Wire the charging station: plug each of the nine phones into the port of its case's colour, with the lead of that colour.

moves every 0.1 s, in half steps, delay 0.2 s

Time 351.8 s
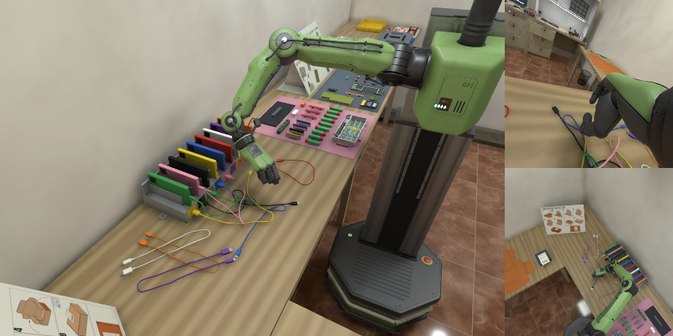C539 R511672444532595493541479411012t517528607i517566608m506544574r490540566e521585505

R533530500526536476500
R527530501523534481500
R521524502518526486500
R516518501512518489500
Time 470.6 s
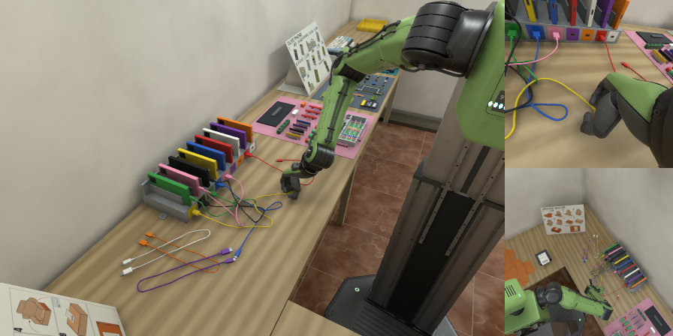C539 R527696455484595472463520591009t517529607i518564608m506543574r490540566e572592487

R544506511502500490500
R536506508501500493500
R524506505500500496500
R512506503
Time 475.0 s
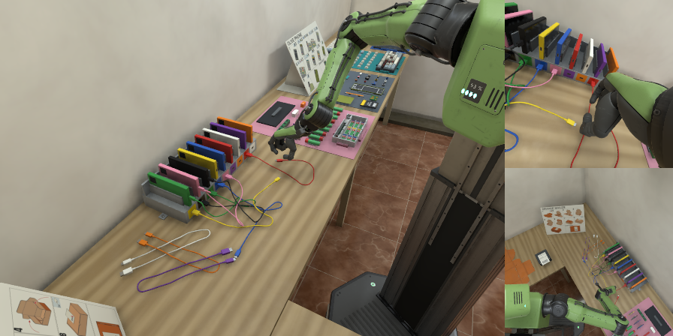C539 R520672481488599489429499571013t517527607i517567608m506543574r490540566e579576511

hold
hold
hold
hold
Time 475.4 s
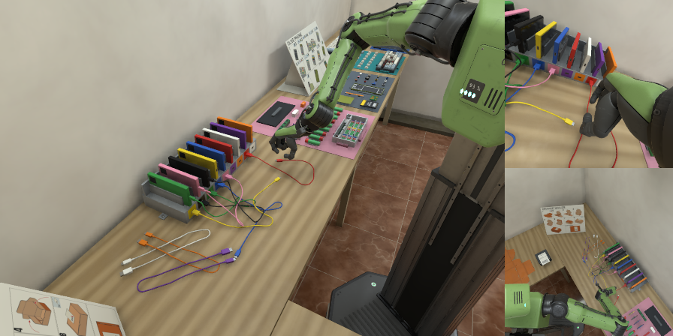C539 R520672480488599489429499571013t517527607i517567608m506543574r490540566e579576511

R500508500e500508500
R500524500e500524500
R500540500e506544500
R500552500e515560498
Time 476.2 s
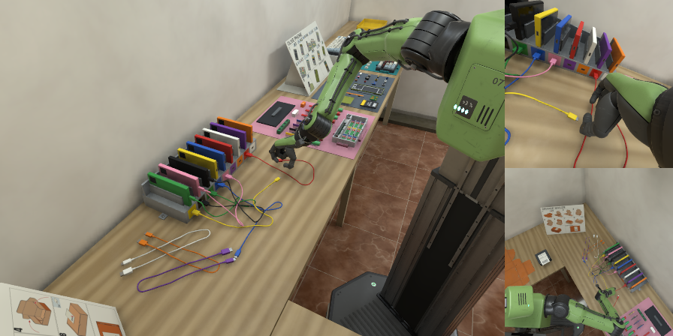C539 R520684480488599489429500571013t517527607i517567608m506543574r490540566e582590510

R500518500e480508504
Re487498502
hold
hold
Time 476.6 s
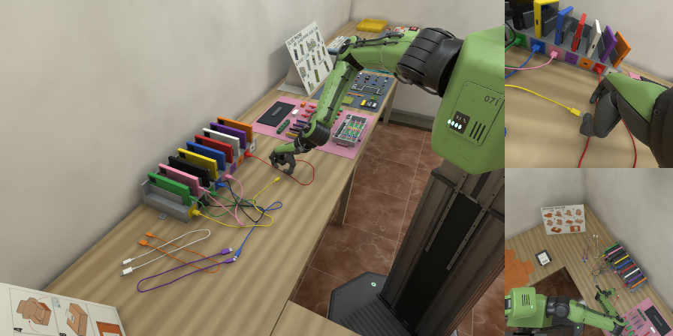C539 R520689480488599489429499571013t517527607i517567608m506543574r490540566e579593511

hold
hold
hold
hold
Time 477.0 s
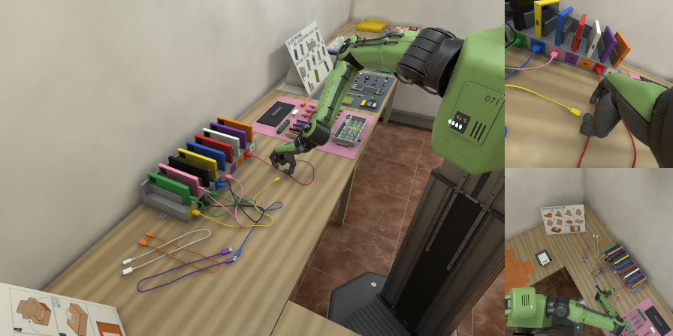C539 R520688480488599489429499571013t517527607i517567608m506543574r490540566e579593511

hold
R500500500
hold
R496508496500502500500
R490518491501504501500
R486524485500506500500
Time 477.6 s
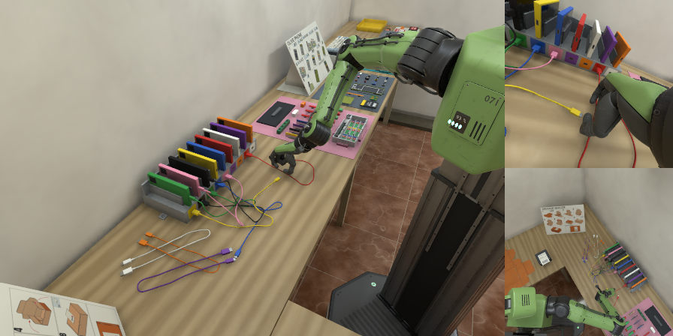C539 R519689480488599489429499571013t517527607i517567608m506543574r490540566e580595511

R486526479
R488524481499502499500
R489520485500502497500
R492516490
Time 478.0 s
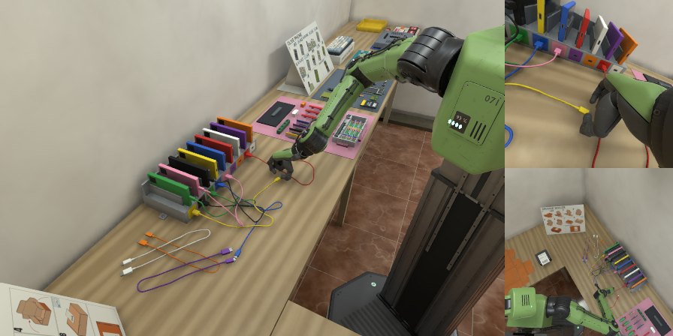C539 R517694476488599489432500573013t517527607i517567608m506543574r490540566e589609505

R496512496
R500508500501500499500
R500508500
R500508500501500499500
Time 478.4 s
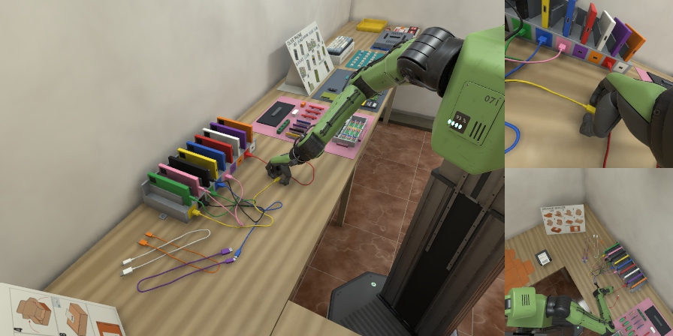C539 R516697475489599490432500573013t517527607i517567608m506543574r490540566e590614502

hold
Ri500499500
hold
Rt501500501
Rt501508501i501491501
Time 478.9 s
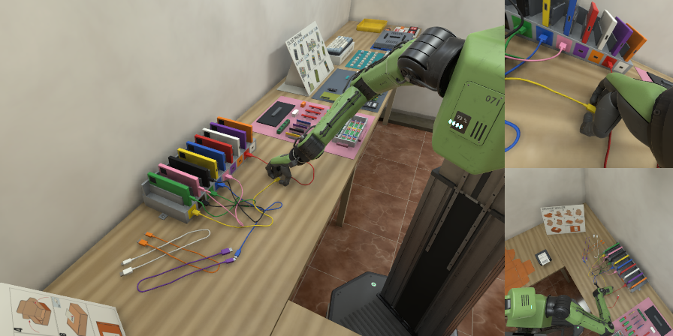C539 R516697475490599490432500573012t517528605i517567607m506543574r490540566e591615502

Rt501505499i501495499r500500499
Rt502514495i503487494m501500498r500500497
Rt503521489i504482488m501500497
Rt502519490i503483490m500500497r500500497
Rt502519490m500500497r500500497
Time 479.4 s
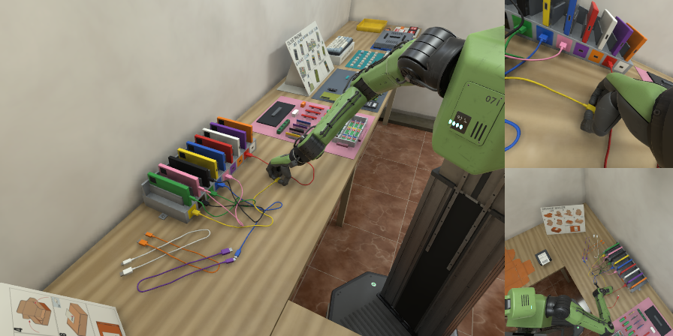C539 R516698475490599490432500573001t518535604i519560605m506543573r490540564e591616502

Ri504481489m500500497
Ri504481488m500500497r500500497
Rt503518488m500500497
Rm500500497r500501497
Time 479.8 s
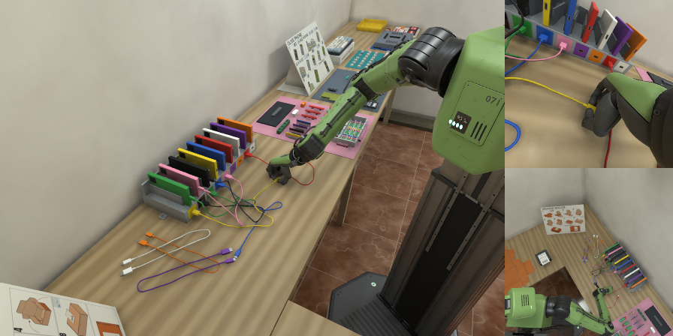C539 R516698475490599490432500573000t518537605i518560607m506543569r490540561e591615502

R500502503
R500500503m500501497r500501498
R500496503499500501500
R499492501497500503500
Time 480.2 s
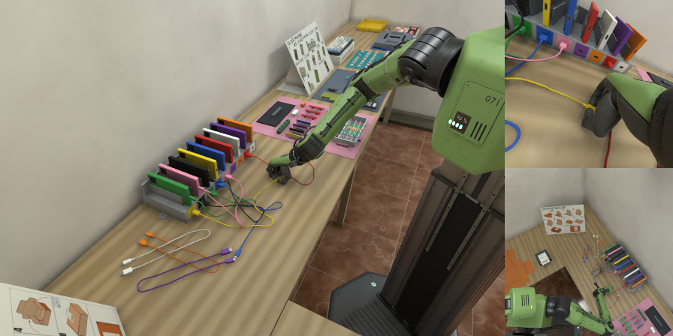C539 R516697475490599490432500573000t519537605i518560607m506543565r490541558e590615502

R500482500496500504500t501515490i504484489m500501499r500501499
R500470500495498506500t500511493i503487492m500501498r500501498
R501466501495498506500t500507496i502491495m500501498
R500466500496498504500t499505497i501493496r500501499
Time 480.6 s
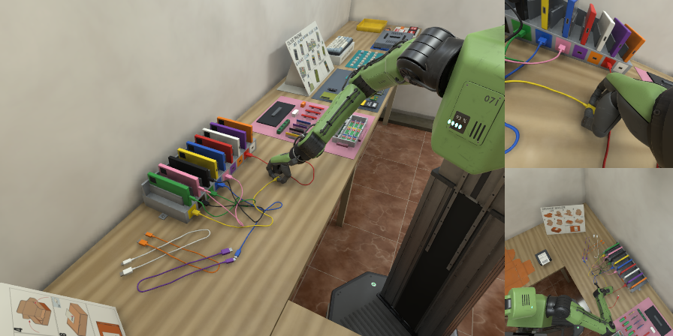C539 R516695475487599488432500573000t519537605i518560607m506545563r490542556e588609505

R501476499497498503500
Rt500506497i500492496m500500501
Rt501508497i501491496
hold
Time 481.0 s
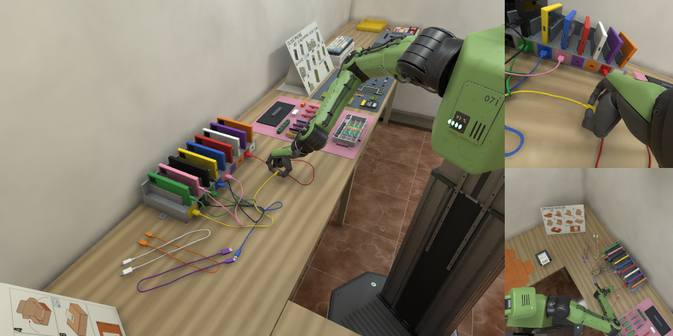C539 R516689475485598486430500572001t517536605i519560607m506545561r490543555e583601509

R500500500
Rr500500501
hold
R500500500t501507497i501492496
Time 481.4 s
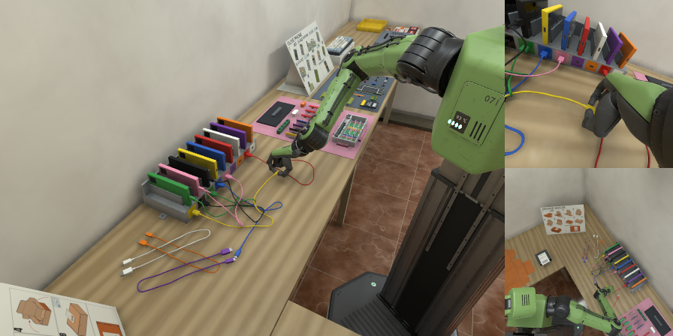C539 R516689475485598486430500572001t518536605i519559607m506545562r490543555e583601509

hold
hold
R516484501507506498500i502493496
R535468500513514498500t500506497i501494496
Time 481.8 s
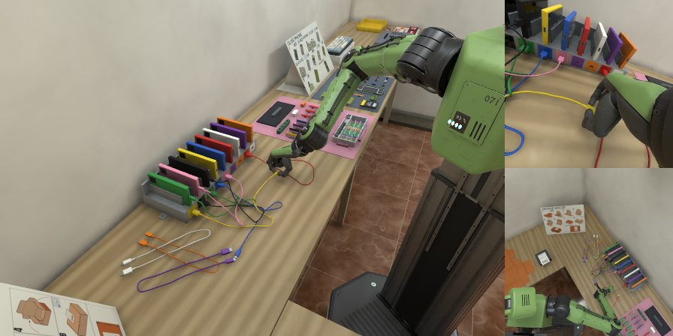C539 R516689475485598486430500572001t518536606i518559608m506545562r490543556e583601509

R564454501517528496500
R587454503515540498500t501507497i501493496
R596472504508546497500t501508496i502492495
R592494502500544497500t501509496i502491495
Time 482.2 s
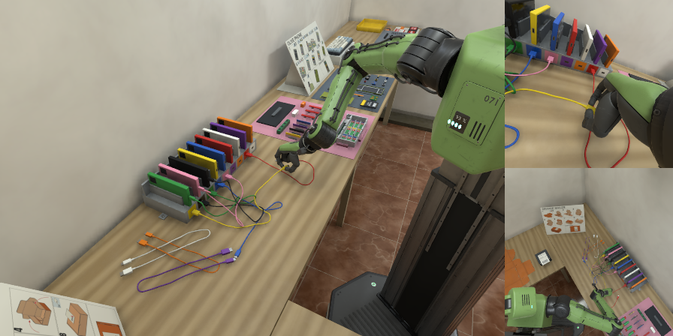C539 R527681476485599498444493583001t517536606i518559607m506545562r490543556e584599510

R575512503494536497500t501510495i502490494
R555518501494526497500t501511494i502489493
R530514500496514499500t501507497i501492496
R511506499499506499500t500504498i500495497
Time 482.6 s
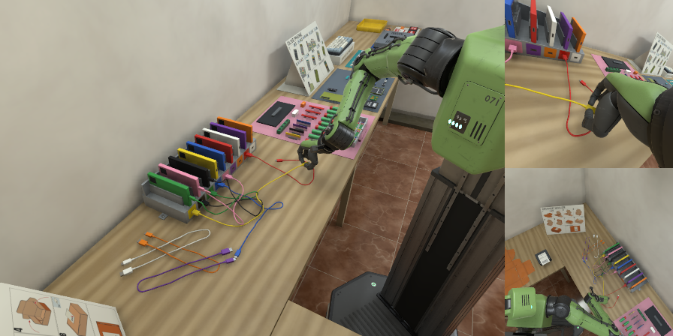C539 R543682477486599499468496595001t518536606i519559607m506545562r490543556e595604508

hold
Rt501504498
hold
B500500501
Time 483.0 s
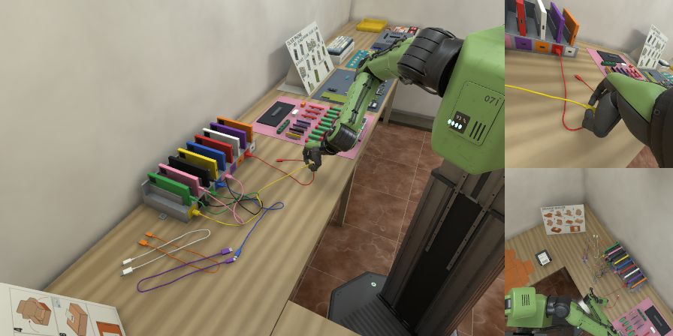C539 R544682477487599499470497595001t518536606i518559607m506545562r490543556e597605508

B500500509
B500500525
R499500499 B500500544
R497500497 B500500559
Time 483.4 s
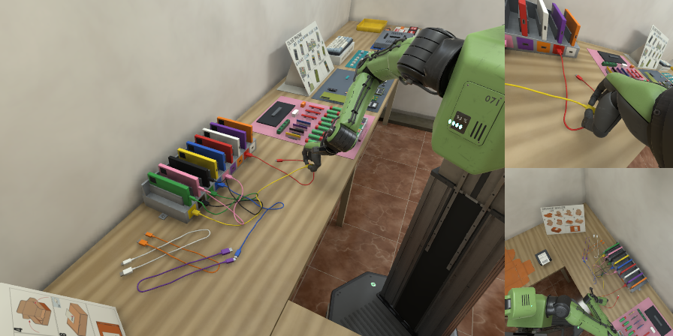C539 R543682475487599499468497595001t518536606i518559607m506545562r490543556e594605507

B500500567
R500500497 B500500569
B500500566
B500500557
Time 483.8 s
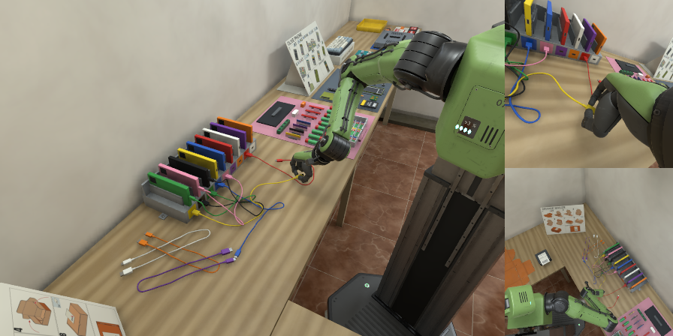C539 R529683455488599496449497586001t518536606i518559607m506545562r490543556e575605498

B500500543
B500500525
R501500502
R502500504
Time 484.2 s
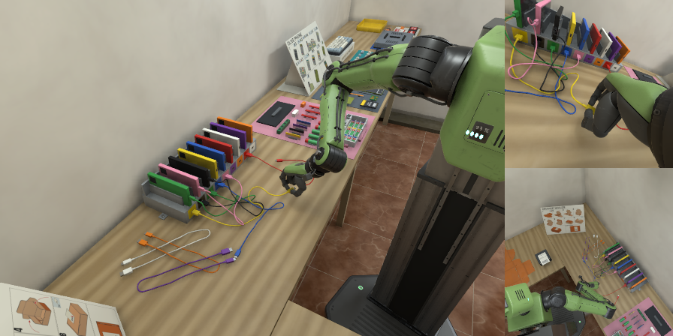C539 R524683443488599495440497580001t518536606i518559607m506545562r490543556e563606490

hold
hold
hold
R521490509503510501500
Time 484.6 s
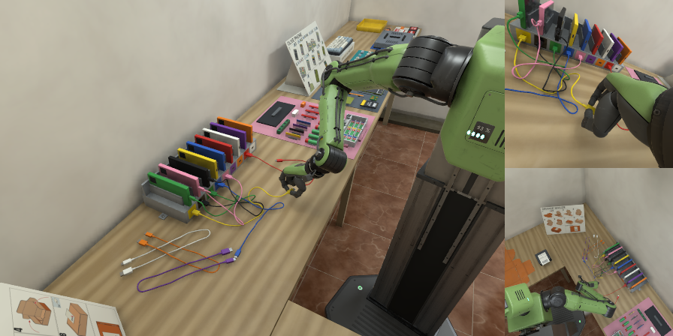C539 R524683444488599495440497580001t518536606i518559607m506545562r490543556e563605490

R544484519506522499500
R571490530505536497500
R586506533503544496500t499505498i501494497
R586526533498546496500t499504498i501495497
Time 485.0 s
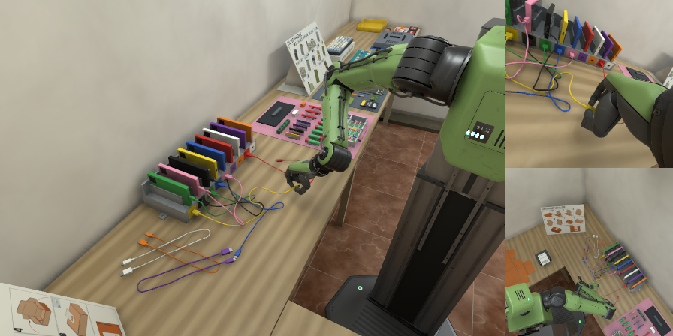C539 R532681448488599499452495588001t518536606i518559607m506545562r490543556e568607491

R577542529495544496500
R560548522495534496500
R542542514498524496500
R522524506499514498500
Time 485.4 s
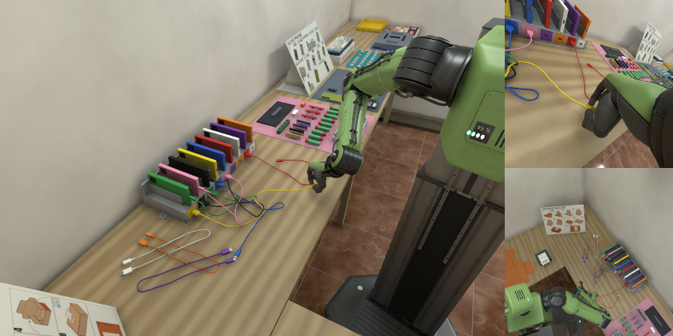C539 R549689454491600500482498598001t517536606i518559607m506545562r490543556e584612490

hold
hold
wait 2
R500514500501500497500
R500528500500502496500
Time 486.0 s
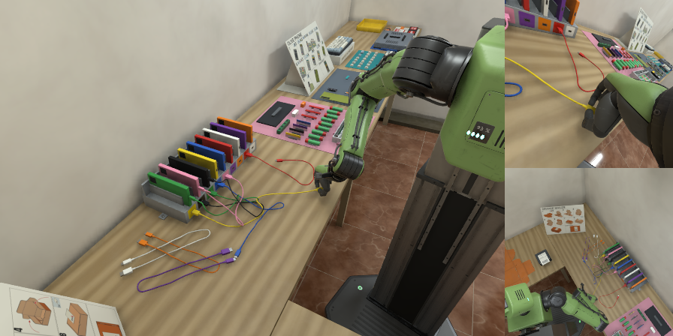C539 R551691455492600500486499599001t517536606i518559607m506545562r490543556e587614489

R500530500500502496500
R501522497500502496500
R502512499
R500504500
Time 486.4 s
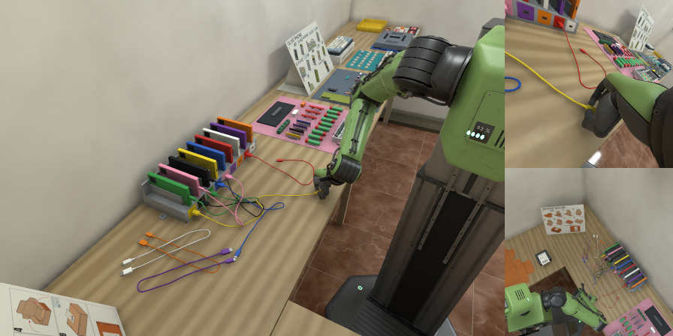C539 R551696455494600500487499599001t517536606i518559607m506545562r490543556e589618487

hold
R500500500
hold
hold
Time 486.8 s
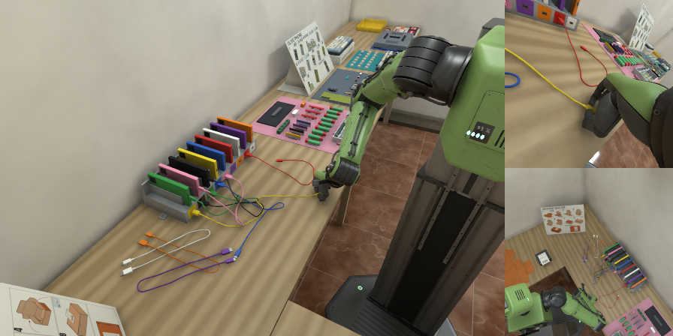C539 R551697455495600500487499599001t517536606i518559607m506545562r490543556e589618486

hold
hold
Rt500503499i500497498
Rt500501500i500499500
Rt500499500i500501500
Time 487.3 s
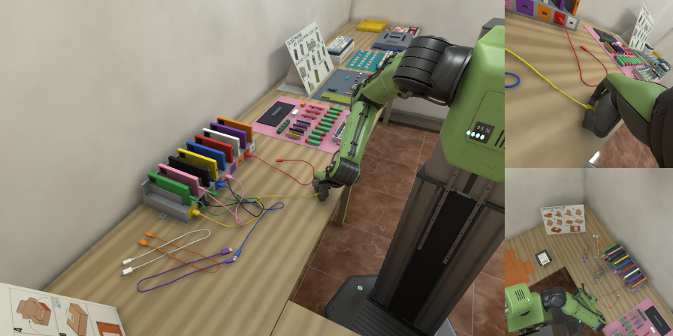C539 R551697455495600500487499599001t517536606i518559607m506545562r490543556e589618487

Rt500497501i500502500
Rt500496500i500504500
Rt500494501i499505500m500500501r500499501
Rt500494501i499505500m500499505r500498505
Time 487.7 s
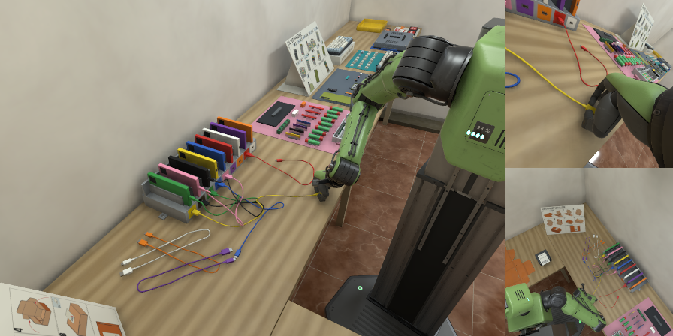C539 R551697455495600500487499599004t517534606i518561607m506545562r490543556e589618487

Rt500496500m500499506r500497506
Rm500500506r500498507
Rm500500506r500499505
R502494499m500499505r500500504
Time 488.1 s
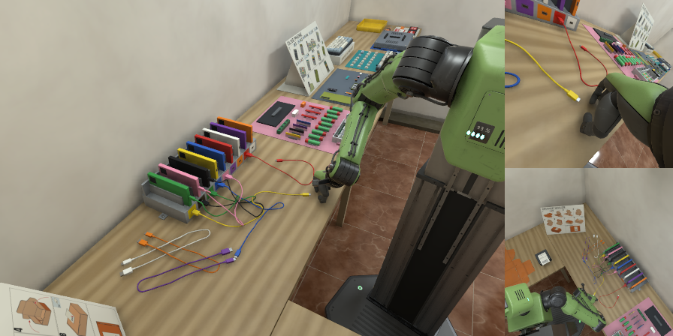C539 R551697455495600500487499599012t517528607i517566607m506544567r490541561e589618487

R505478502499498503500m500499504
R514464504
R525460505
R530466504
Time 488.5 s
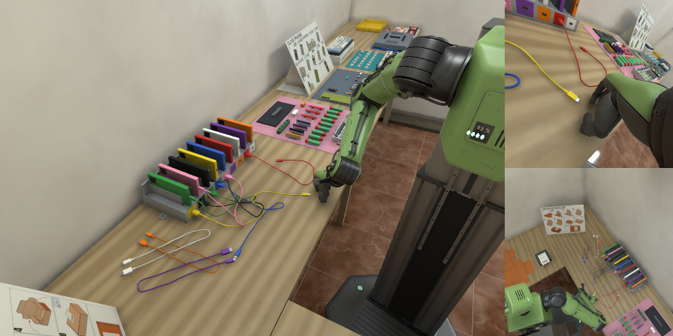C539 R552694455494600500486499599012t517528606i517567607m506543573r490540566e589615489

R520480503
hold
R502500499502500499500
hold
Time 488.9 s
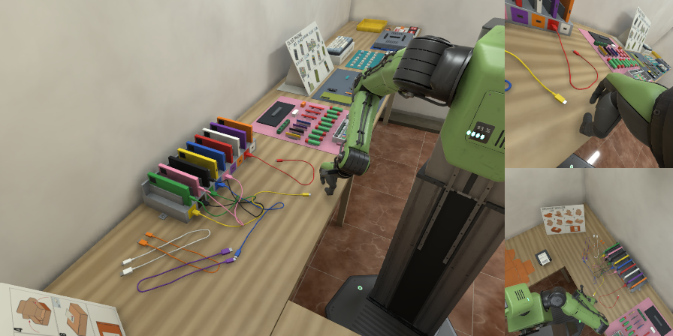C539 R556688456494600500486500599012t517528606i517567607m506543574r490540566e590611491

hold
hold
hold
R494494489496490497500
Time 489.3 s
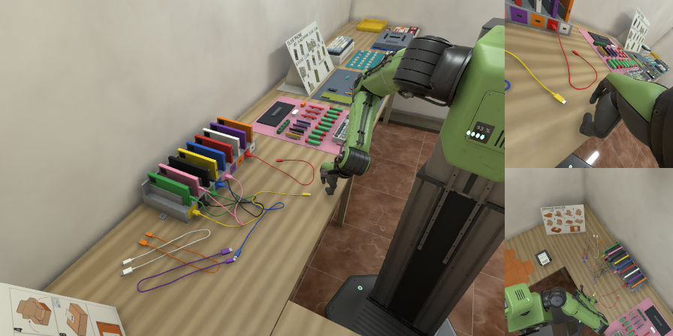C539 R556688456495600500487499599012t517528606i517567607m506543574r490540566e590612491

R487488475491478496500
R482480462488466495500
R480476454487458493500
R476472452487452493500
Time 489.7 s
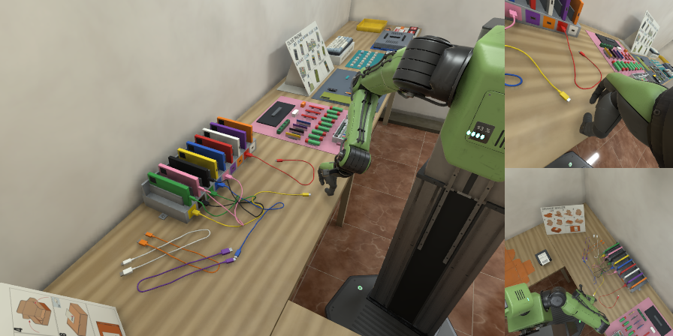C539 R554686451497600495473504596012t517528606i517567607m506544574r490540566e587610492

R475474450487448493500
R475476454488446495500
R474480460493446495500
R473484467496446497500
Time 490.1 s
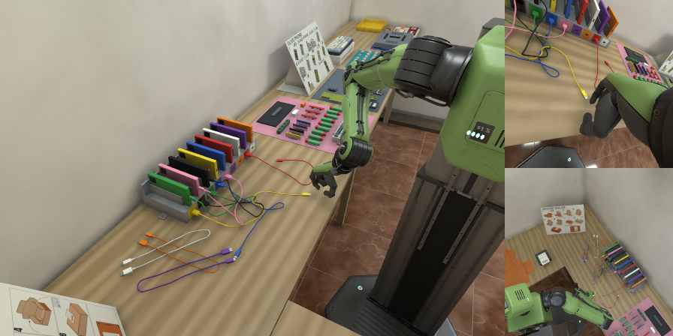C539 R549681441506599487441514580012t517528606i517567607m506544574r490540566e578604494

R470486471499444498500
R469486472504444498500
R466488471504444500500
R465486469504446500500
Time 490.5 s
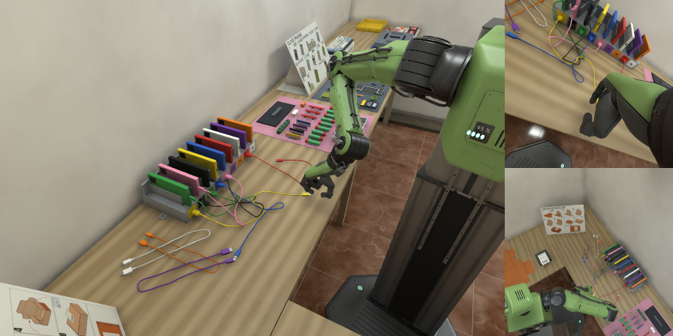C539 R543677434514599491413516546012t517528606i517567607m506544574r490540566e564597494

R465486469507446501500
R465484464508446502500
R465486460505446502500
R472502452492450498500
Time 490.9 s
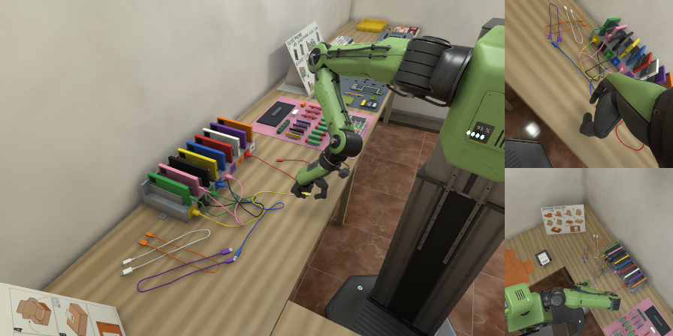C539 R537675428514599500402514515012t517528606i517567607m506544574r490540566e549590491

R478524443479458491500
R488536440468464483500
R496536443462468480500
R502530449460470476500
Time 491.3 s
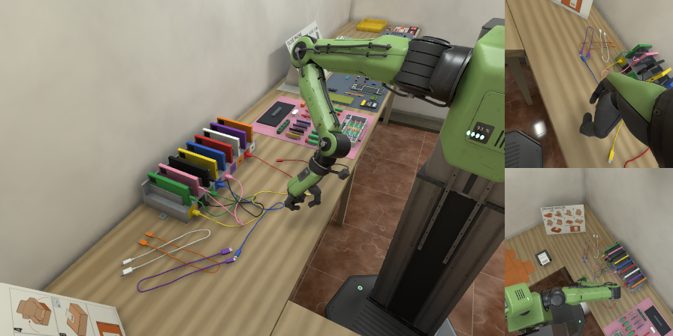C539 R532678417520598494404519481012t517528606i517567607m506544574r490540566e537583485

R505520454458470477500
R508510464459470475500
R510498472459470475500
R511486483459470475500
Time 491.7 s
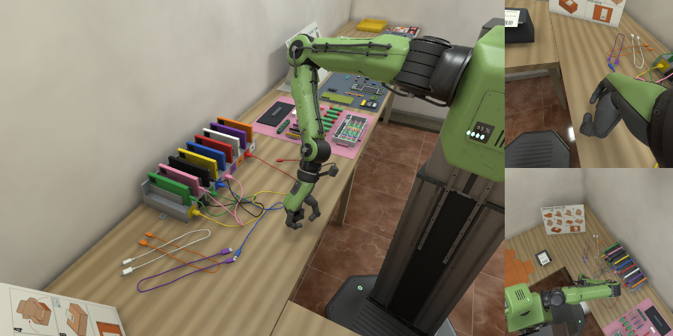C539 R534682407542586472417525451012t517528606i517567607m506544574r490540566e535582484

R510476490459470475500
R512466501461470474500
R512456509461470474500
R510446519461470474500
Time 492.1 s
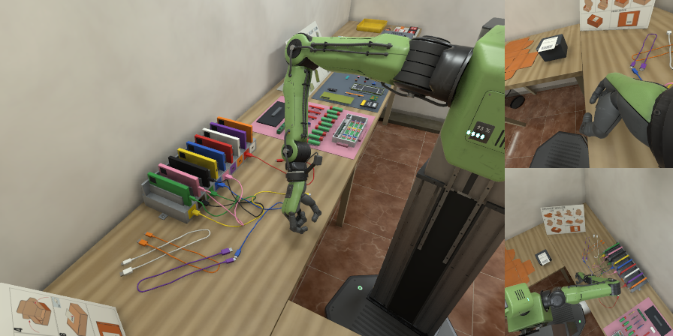C539 R537677405561570463432523431012t517528606i517567607m506544574r490540566e533581482

R508440523463468477500
R498442505472462495500
R489450479482458512500
R482460458489458526500
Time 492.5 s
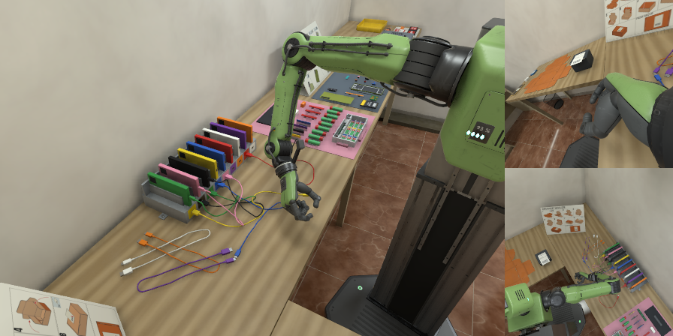C539 R538666408578552464453511413012t517528606i517567607m506544574r490540566e530579479

R480468451493458533500
R482472450495458537500
R484472454496460534500
R484476458497464531500
